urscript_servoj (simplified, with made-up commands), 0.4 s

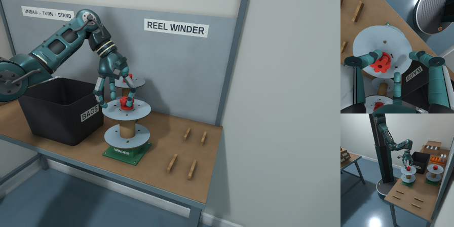R joints -30 28 93 -36 -100 -128, 514 178 224, 0 0 -100, -82 57 0, 68, tips 0 -48 153, 34 20 152, -34 20 152. Torso joints 797. Base. Camera 390 -454 514, 42 78 -46, 90 -44 8
servoj([-0.5308, 0.4962, 1.6202, -0.6343, -1.7366, -2.2304])
rq_move(137)
set_thumb([0.000, -0.048, 0.153])
set_index([0.034, 0.020, 0.152])
set_middle([-0.034, 0.020, 0.152])
set_torso([0.797])
set_base([0.000, 0.000, 0.0000])

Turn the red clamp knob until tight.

servoj([-0.6014, 0.5237, 1.5613, -0.6611, -1.7529, -2.1663])
rq_move(146)
set_thumb([0.000, -0.039, 0.152])
